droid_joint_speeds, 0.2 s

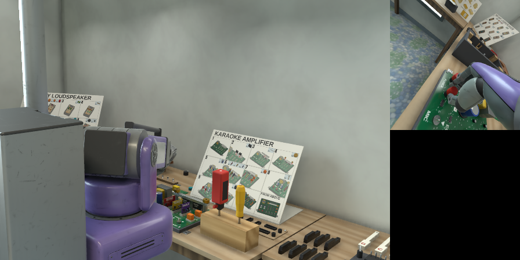R joints -35 76 72 34 -57 -65, 482 414 53, -1 -2 -100, 7 100 -2, 13, tips 15 32 121, 23 60 122, 6 60 123, -9 30 74, -16 31 65. Torso joints 690. Base. Camera -525 -779 646, 72 67 -21, 68 -73 3

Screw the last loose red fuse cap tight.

[-0.30, -0.06, -0.125, -1.19, 0.94, 2.50, 1.00, 0.000, 0.000, 0.000, 0.000, 0.000, 0.000, 0.000, 0.000, 0.000, 0.000, -0.003, -0.009, 0.002, -0.005, -0.013, 0.000, 0.000, 0.000, 0.00]
